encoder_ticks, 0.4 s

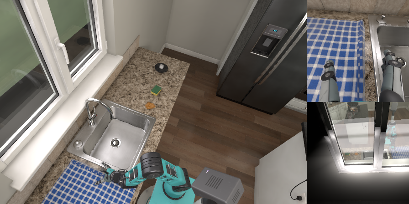R joints -30 27 136 26 -26 116, 497 129 75, 76 -2 -65, 6 -99 11, 106, tips 0 -64 122, 19 63 123, 0 63 123, -19 62 123. Camera 182 428 1364, 13 -60 -79, -93 -35 12
1709,2360,3596,2348,1753,3367,106,0,-64,122,19,63,123,0,63,123,-19,62,123

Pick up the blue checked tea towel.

1702,2367,3592,2352,1753,3374,106,0,-64,122,19,63,123,0,63,123,-19,62,123
